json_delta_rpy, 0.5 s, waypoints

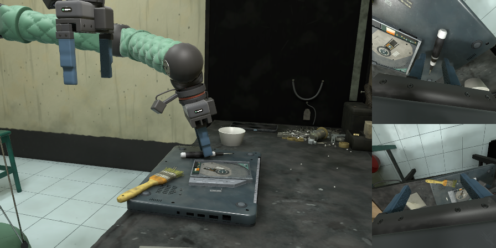R 832 -310 237, 0 0 -100, 0 100 0, 110. L 1005 -106 48, 23 11 -97, -40 92 1, 37. Camera 1162 -847 292, -26 94 -24, 96 27 0

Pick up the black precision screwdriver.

{"right": {"position": {"x": -0.5, "y": -0.1, "z": 0.5}, "rotation": {"roll": 0.0, "pitch": -0.1, "yaw": 0.0}}, "left": {"position": {"x": 0.9, "y": 0.2, "z": -9.8}, "rotation": {"roll": 0.0, "pitch": -0.2, "yaw": 0.0}}}
